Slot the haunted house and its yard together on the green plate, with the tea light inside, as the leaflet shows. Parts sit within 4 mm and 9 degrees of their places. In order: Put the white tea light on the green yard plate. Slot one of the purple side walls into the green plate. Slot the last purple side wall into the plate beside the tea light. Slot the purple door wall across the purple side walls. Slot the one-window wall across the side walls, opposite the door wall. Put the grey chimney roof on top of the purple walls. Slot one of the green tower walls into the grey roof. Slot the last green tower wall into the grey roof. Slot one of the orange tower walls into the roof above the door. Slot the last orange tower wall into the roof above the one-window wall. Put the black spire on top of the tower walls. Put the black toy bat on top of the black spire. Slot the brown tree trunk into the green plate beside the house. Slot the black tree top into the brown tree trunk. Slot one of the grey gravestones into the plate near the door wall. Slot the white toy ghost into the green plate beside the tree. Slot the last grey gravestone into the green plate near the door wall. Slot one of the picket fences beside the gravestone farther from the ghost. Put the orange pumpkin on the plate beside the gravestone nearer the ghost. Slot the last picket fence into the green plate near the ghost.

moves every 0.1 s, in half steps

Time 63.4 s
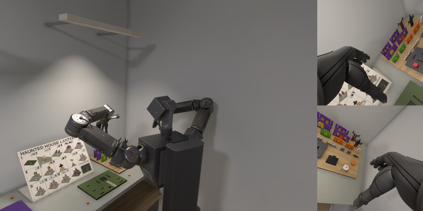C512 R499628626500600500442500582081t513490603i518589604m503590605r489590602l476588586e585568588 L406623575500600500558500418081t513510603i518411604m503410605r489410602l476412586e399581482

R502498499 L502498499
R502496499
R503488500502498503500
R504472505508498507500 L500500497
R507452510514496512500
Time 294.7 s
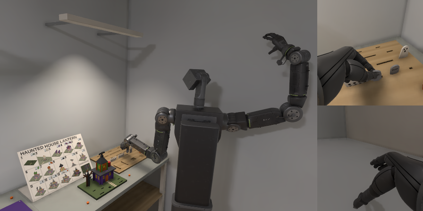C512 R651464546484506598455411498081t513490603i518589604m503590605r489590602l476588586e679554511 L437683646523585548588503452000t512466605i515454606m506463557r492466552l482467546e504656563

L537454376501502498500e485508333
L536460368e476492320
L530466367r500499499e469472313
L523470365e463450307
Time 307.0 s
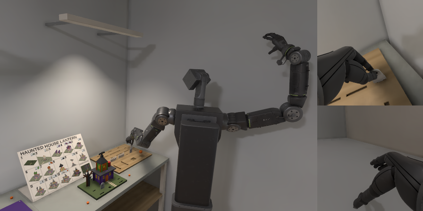C512 R651464546484506598455411498081t513490603i518589604m503590605r489590602l476588586e679554512 L441688683510596527587504450000t513467605i514455606m506463556r491466550l482466546e476640587

L499458490
L500434471
L502418449
L502414423
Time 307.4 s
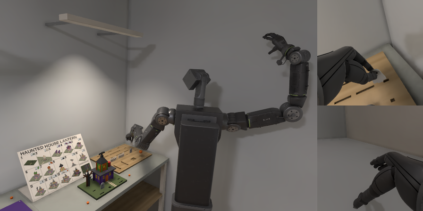C512 R651464546484506598455411498081t513490603i518589604m503590605r489590602l476588586e679554511 L441678678510596527587505450000t513467605i514455606m506463556r491466550l482466546e474642582

L503416404e463520409
L503424390
L503432382
L499440377
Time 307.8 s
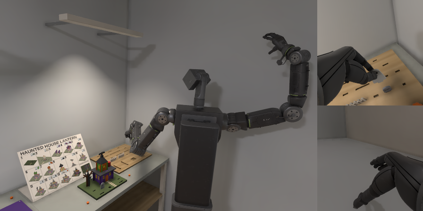C512 R650464546484506598455411498081t513490603i518589604m503590605r489590602l476588586e679554511 L441665660510596527587505450000t513467605i514455606m506463556r491466550l482466546e468645566

L496446374
L493452371e474494385
L491456370e459474373
L490460369e448454364
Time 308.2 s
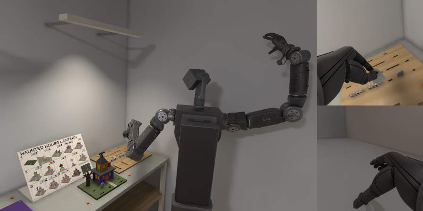C512 R651464546484506598455411498081t513490603i518589604m503590605r489590602l476588586e679554511 L440657639510596527587505450000t513467605i514455606m506463556r491466550l482466546e464645547

L486462367499500502500e446434355
L485466369e452416350
L482468369e467406349
L481470371498502499500e498418356
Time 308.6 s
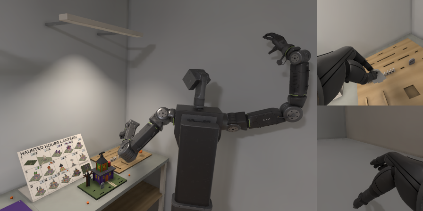C512 R650464546484506598455411498081t513490603i518589604m503590605r489590602l476588586e679554512 L438652617509596527587506450000t513467605i514455606m506463556r491466550l482466546e457633523

L478474369e531436365
L474476368e560452374
L469478368e585474388
L466480368e602490406
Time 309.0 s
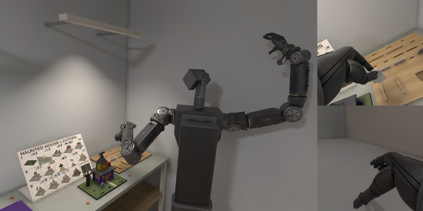C512 R650464545484506598455411498081t513490603i518589604m503590605r489590602l476588586e679554511 L433647595510596527586505450000t513467605i514455606m506463556r491466550l482466546e464624501

L465486370e608498422
L462490371e606502440
L460494371499500502500e600504456
L456496373e591514473
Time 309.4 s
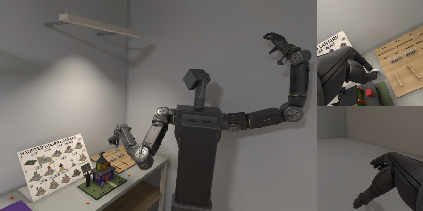C512 R651464545484506598455411498081t513490603i518589604m503590605r489590602l476588586e679554511 L427645573510596527586506449000t513467605i514455606m506463556r491466550l482466546e482624490

L453500374e577518488
L452506376500500500500e561516494
L451512377e544500488
L448518378e528502494
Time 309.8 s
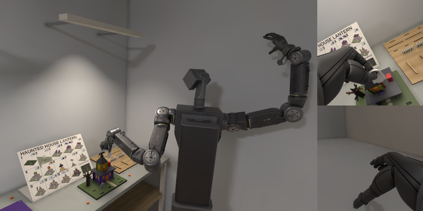C512 R651464545484506598455411498081t513490603i518589604m503590605r489590602l476588586e679554512 L419646551510596528586506449000t513467605i514455606m506463556r491466550l482466546e493626488

L444522380e516522513
L445534383e504532524
L445546390e494524520
L450564405499500502500
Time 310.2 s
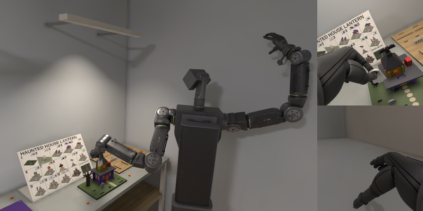C512 R651464545484506598455411498081t513490603i518589604m503590605r489590602l476588586e679554511 L411651534510595528586506449000t513467605i514455606m506463556r491466550l482466546e495629490

L454578420
L467596445
L480608468
L492616487
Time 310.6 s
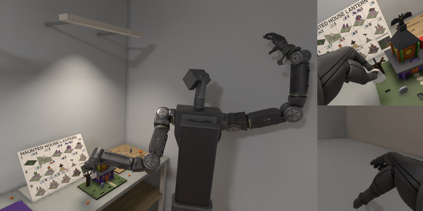C512 R650464545483506598455411498081t513490603i518589604m503590605r489590602l476588586e679554511 L405668522509595529586507449000t513467605i514455606m506463556r491466550l482466546e493632493

L498614499
L499596502
L501574503
L501544503
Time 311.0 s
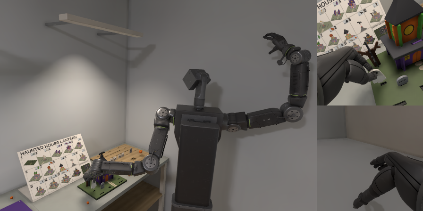C512 R650464545483506598455411498081t513490603i518589604m503590605r489590602l476588586e679554511 L404683522509596528586507450000t513467605i514455606m506463556r491466550l482466546e493637498

hold
hold
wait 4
L498500503
L498500506
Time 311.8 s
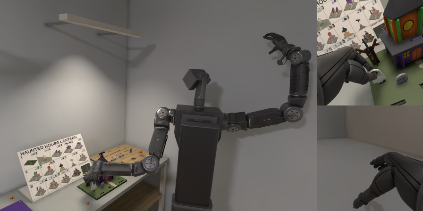C512 R650464545484506598455411498081t513490603i518589604m503590605r489590602l476588586e679554511 L405685522509596528586507450000t513467605i514455606m506463556r491466550l482466546e493637499

hold
hold
hold
hold
L502506501500498500500
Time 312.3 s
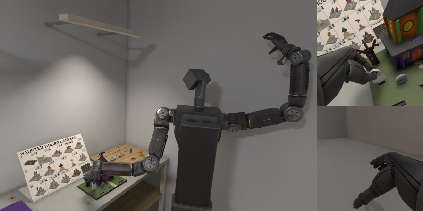C512 R651464545484506598455411498081t513490603i518589604m503590605r489590602l476588586e679554511 L404685522509596528586507450000t513467605i514455606m506463556r491466550l482466546e493638499

L502512501502496501500
L502516501
L501516503
L501514503
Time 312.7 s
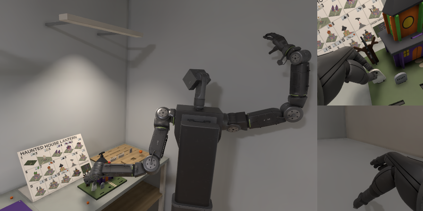C512 R651464545484506598455411498081t513490603i518589604m503590605r489590602l476588586e679554511 L405687522508596529587508451000t513467605i514455606m506463556r491466550l482466546e493638500

L499514502
L499510502
hold
hold
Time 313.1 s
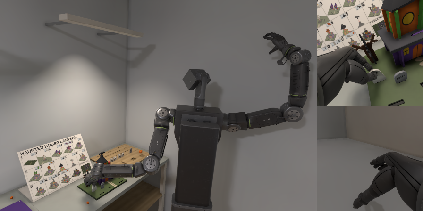C512 R651464545484506598455411498081t513490603i518589604m503590605r489590602l476588586e679554511 L405689522508596529587508451000t513467605i514455606m506463556r491466550l482466546e493639500

hold
Lt501497499i501504499
L499498502t501500500i500501500
Lt500501500i500499500
Lt500502500i500498500
L499498502t500502500i500498500
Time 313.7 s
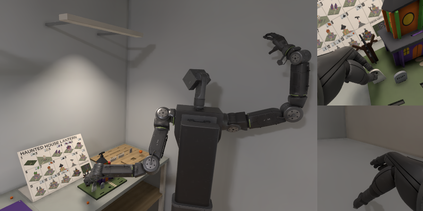C512 R651464545484506598455411498081t513490603i518589604m503590605r489590602l476588586e679554511 L405689522508596529587508451000t513469605i514453606m506463556r491466550l482466546e493639500

Lt500503500i500497500
L501496503t500505500i499494500m500500503r500500502l500500501
L501490503m500500502r500501503
L499474502r500501504
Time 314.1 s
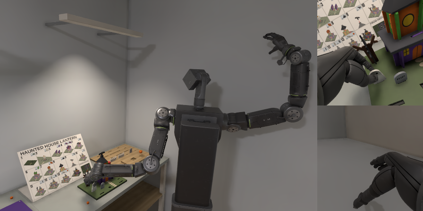C512 R650464545484506598455411498081t513490603i518589604m503590605r489590602l476588586e679554511 L405688522508596529587508451005t513473605i513448606m506463558r491466552l482466546e493639500

L501456503t500501500i500500499m500500502r500500503l500500501
L507432507498502499500t500505500i500495499r500500502l500500501
L518418516497506501500t500511500i500490500l500500501e518484480
L539412535496512502500t500512500i500488500m499500502r500500501l500500501e530500494
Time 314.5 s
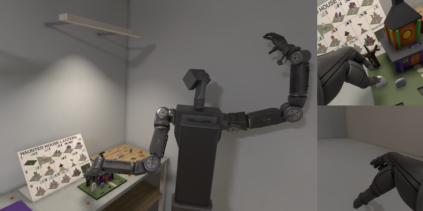C512 R650464545484506598455411498081t513490603i518589604m503590605r489590602l476588586e679554511 L406678523508596528586507450012t512478605i513444605m506463559r491466555l481466547e495636497

L561416554493520503500l500500501e542506498
L578430570490526505500m500500503l500500501e548504496
L590446582488532507500m500500502e550492485
L593462592489536510500e548488486
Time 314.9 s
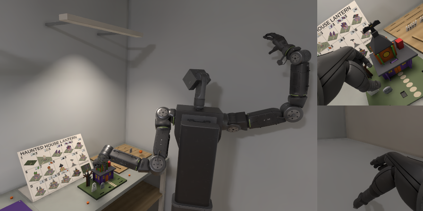C512 R651464545484506598455411498081t513490603i518589604m503590605r489590602l476588586e679554511 L417666533508597521579507439024t512486605i513436605m505463562r491466555l481466548e503636496

L595472600489540510500l501500501e537474472
L591480607489540510500e521458461
L587488612491542511500e500446452
L584496617491542511500l500501501e477442454
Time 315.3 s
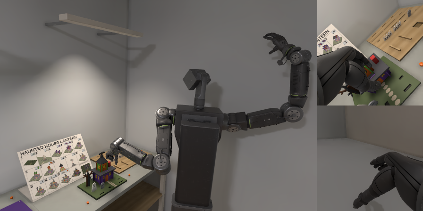C512 R651464545484506598455411498081t513490603i518589604m503590605r489590602l476588586e679554511 L431662547505599513565506425024t512486605i513436605m505463562r491466555l482466549e507631490

L580500619492542512500e451446461
L575504623491544513500e427458476
L569510626493544515500e417490503
L561514630493544515500e416524534
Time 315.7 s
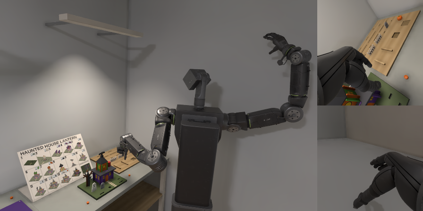C512 R651464545484506598455411498081t513490603i518589604m503590605r489590602l476588586e679554511 L445662569499600506542506409025t512486605i513436605m505463562r491466555l482467550e497624486

L551516634495544516500e411544557
L543516635495544518500e401546572
L535520637495544518500e399546585
L526522636497544519500
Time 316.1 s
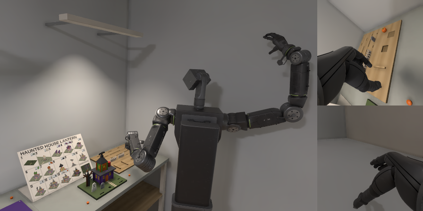C512 R651464545484506598455411498081t513490603i518589604m503590605r489590602l476588586e679554511 L453665591490599503517505402025t512486605i513436605m505463562r491466555l482467550e481632497

L519524636498544518500
L510526635500544519500
L503528635501542517500
L494530634502540518500
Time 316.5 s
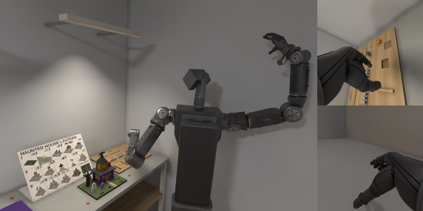C512 R651464546484506598455411498081t513490603i518589604m503590605r489590602l476588586e679554511 L455669614481598506492504400025t512486605i513436605m505463562r491466555l482467550e467637516

L488532633504540517500
L480534633504540517500
L474536631506540516500
L469540628506538516500e461488618
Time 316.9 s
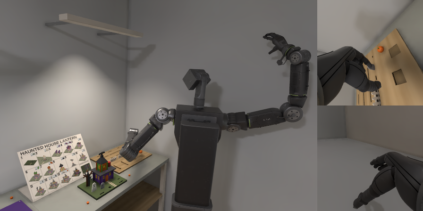C512 R650464546484506598455411498081t513490603i518589604m503590605r489590602l476588586e679554511 L453675636474596512468504405025t512486605i513436605m505463562r491466555l482467550e456637536

L464542625507536514500e474486617
L461544615507532514500
L460544605507528512500
L467542581506522509500
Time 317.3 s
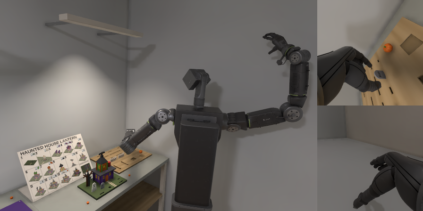C512 R650464546484506598455411498081t513490603i518589604m503590605r489590602l476588586e679554512 L447682657469593521450503413025t512486605i513436605m505463562r491466555l482467550e452634555

L476536556506516506500
L486524529
hold
L498504503
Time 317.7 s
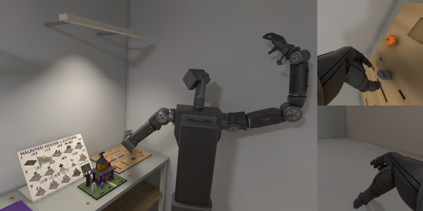C512 R650464546484506598455411498081t513490603i518589604m503590605r489590602l476588586e679554512 L443687664468592525444504417025t512486605i513436605m505463562r491466555l482467550e453634563

hold
hold
hold
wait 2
L501500496
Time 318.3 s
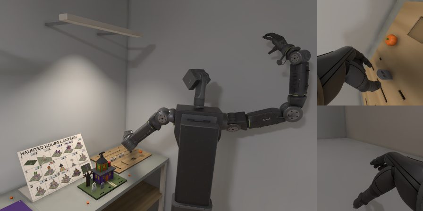C512 R650464546484506598455411498081t513490603i518589604m503590605r489590602l476588586e679554512 L443687664468591525444504417025t512486605i513436605m505463562r491466555l482467550e454634563

hold
hold
hold
L499506497
L499516497
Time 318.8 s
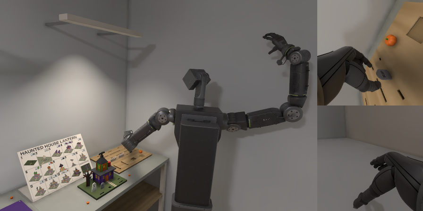C512 R650464546484506598455411498081t513490603i518589604m503590605r489590602l476588586e679554512 L443688664468591525444504417025t512486605i513436605m505463562r491466555l482467550e454634563

L501528496
L499534497t500497500i499502500
L499532497t500494500i499505500
L500522500i500505500
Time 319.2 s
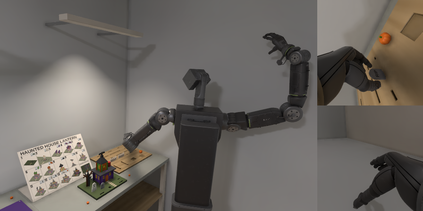C512 R650464546484506598455411498081t513490603i518589604m503590605r489590602l476588586e679554512 L443693663468591525444504417022t513484605i512437605m505463562r491466555l482467550e455635564

L500512500t500495500i500505500
Lt500495500i500505500
Lt500498500i500503500
Lt501495499i501505499m500500499r500500499l501500499
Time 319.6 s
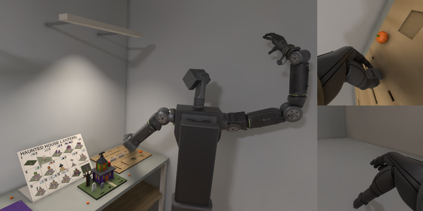C512 R650464546484506598455411498081t513490603i518589604m503590605r489590602l476588586e679554512 L443695664468591525444504417015t512480605i512441606m505463562r491466555l482467550e456636564

Lt501494498i501506498m500500497r500500497l501500498
L501496498t501493498i501507498
L501484496m500500497l500500498
L500470488t500493499i500506499m500500497r500500498l500500498
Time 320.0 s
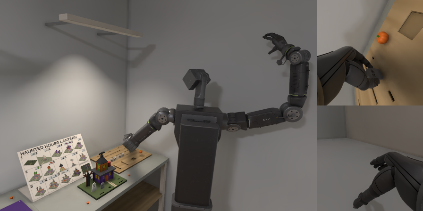C512 R650464546484506598455411498081t513490603i518589604m503590605r489590602l476588586e679554512 L444694663468591525444504417014t513479604i513442605m505463559r492466553l482467548e455636564

L504460469r500500498
L507454445m500500498l500500498
L511452417e472484408
L513452396
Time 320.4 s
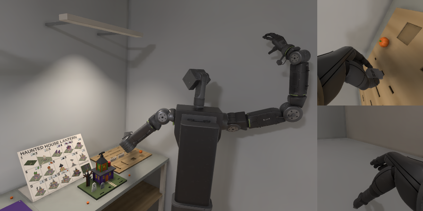C512 R650464546484506598455411498081t513490603i518589604m503590605r489590602l476588586e679554512 L445687656468591525444504417014t513479605i512442605m505463557r492467551l482467546e451633554

L511454383i501507499m500500499r500499499l500499499
L511456376
L509460372
L505462372e511464373
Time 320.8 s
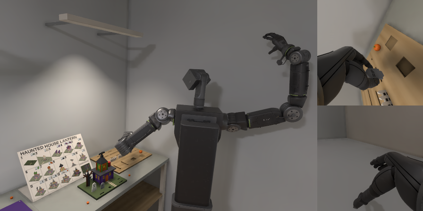C512 R650464546484506598455411498081t513490603i518589604m503590605r489590602l476588586e679554511 L446680638468591526444504417014t513479605i512442605m505463556r492466550l482466545e449629534

L500464371e520460374
L499466370e531460375
L494470370e554472377
L490472369500500500500e581490383
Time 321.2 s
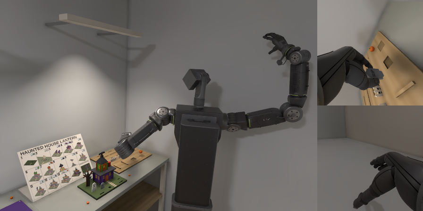C512 R650464546484506598455411498081t513490603i518589604m503590605r489590602l476588586e679554512 L447674614469591526444504417014t513479605i512442605m505463556r492466550l482466545e454623512

L486476367e604506391
L483480368e619516405
L482484367e622516422
L479490367e609496432
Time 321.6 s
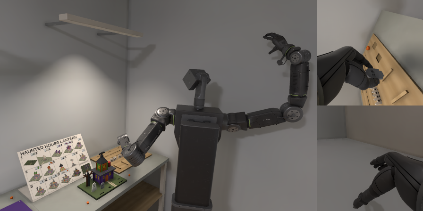C512 R650464545484506598455411498081t513490603i518589604m503590605r489590602l476588586e679554511 L444669592468591526444505417014t513479605i512442605m505463556r492466550l482466545e472624496

L476496368498502499500e591480440
L471504372e585486453
L470516378e583508475
L471530390500500500500e575522491
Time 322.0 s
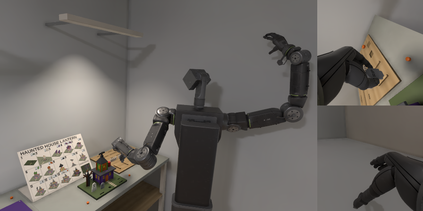C512 R651464545484506598455411498081t513490603i518589604m503590605r489590602l476588586e679554511 L440669570469591526443504418014t513479605i512442605m505463556r492466550l482466545e487623487

L478548416e554524502
L485564445
L492580471
L498590489
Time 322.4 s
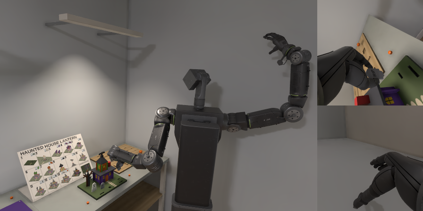C512 R651464545484506598455411498081t513490603i518589604m503590605r489590602l476588586e679554511 L437679559469591527443505418014t513479605i512442605m505463556r492466550l482466545e494627488

L499582497
L499566502
L499540502
hold
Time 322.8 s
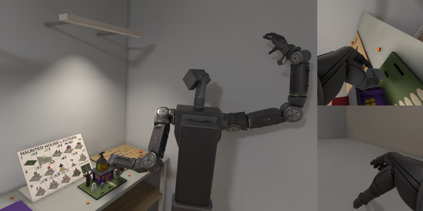C512 R651464545484506598455411498081t513490603i518589604m503590605r489590602l476588586e679554511 L437690558469591527443505418014t513479605i512442605m505463556r492466550l482466545e495631492

hold
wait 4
L498502503
hold
hold
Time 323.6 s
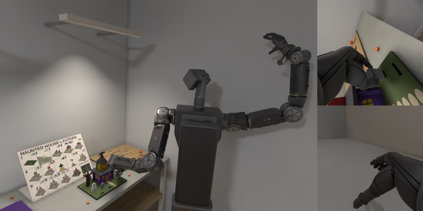C512 R651464545484506598455411498081t513490603i518589604m503590605r489590602l476588586e679554511 L437691558469591526444504418014t513479605i512442605m505463556r492466550l482466545e495631492

hold
L499504504501502503500
L499508504
L499512504501504503500
L498514503501502503500
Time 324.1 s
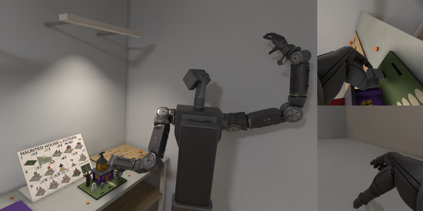C512 R651464545484506598455411498081t513490603i518589604m503590605r489590602l476588586e679554511 L437692559468591527442504418014t513479605i512442605m505463556r492466550l482466545e495632492

L498516503
L499514502
hold
L499506502
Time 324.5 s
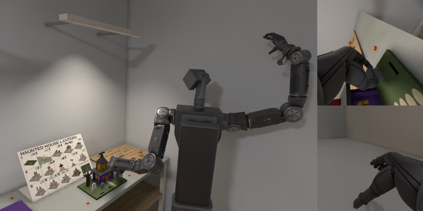C512 R651464545484506598455411498081t513490603i518589604m503590605r489590602l476588586e679554511 L437694559467590527442504419014t512479605i512442605m505463556r492466550l482466545e495633493

hold
hold
hold
Lt500497499i500503499
L499500502t501500500i500501500
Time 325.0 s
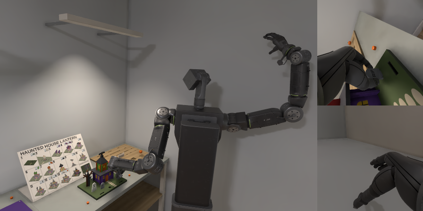C512 R651464545484506598455411498081t513490603i518589604m503590605r489590602l476588586e679554511 L437695559467590527442504418014t512479605i512442605m505463556r492466550l482466545e495633493

Lt500501500i500499500
Lt500501500i500498500
L499498502t500502500i500497500
Lt500503500i500497500
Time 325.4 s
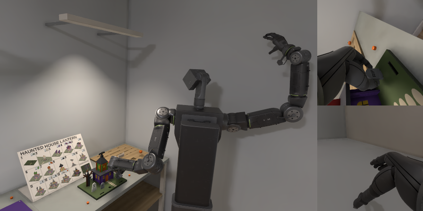C512 R651464545484506598455411498081t513490603i518589604m503590605r489590602l476588586e679554511 L437694559467590527442504419017t512481605i512440605m505463556r492466550l482466545e495633493

L499496502t500506500i500495500m500500503r500500502l500500501
L499492502t500505500m500500504r500501502l501501502
L499476502m500500505r500501503l501501503
L499458502t501501500m500500504
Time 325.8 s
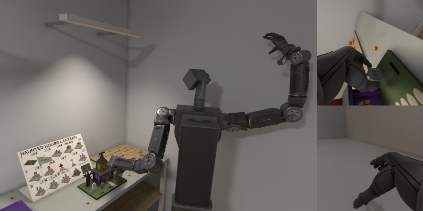C512 R651464545484506598455411498081t513490603i518589604m503590605r489590602l476588586e679554511 L437693559467590527442504418024t512486605i512436605m505464559r492466552l482467547e495632493

L499434502t501506500i501494500r500500502l500501502
L499420504t501511500i501489500r500500502
L498420513t500516500i500484500m500500501l500500502
L495430530499500497500t500515500i500485500
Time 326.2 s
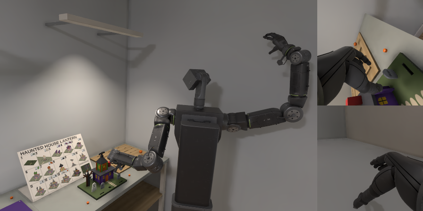C512 R651464545484506598455411498081t513490603i518589604m503590605r489590602l476588586e679554511 L437681559467590527442503418039t513495605i513425606m505464562r492467555l482468549e494628489

L491446561498500496500
L486460591496500495500r500500501
L482476615496500495500
L481486628496498495500
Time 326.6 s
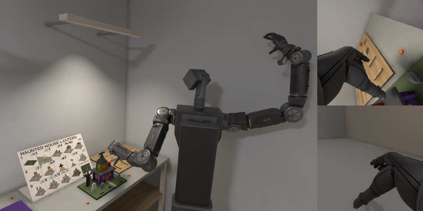C512 R651464545484506598455411498081t513490603i518589604m503590605r489590602l476588586e679554511 L435673572469592525442503418054t513506605i513416605m505464562r492467555l482467550e484628492

L482496634496498495500
L482504634496498495500
L484510635496500495500
L482516634496500495500
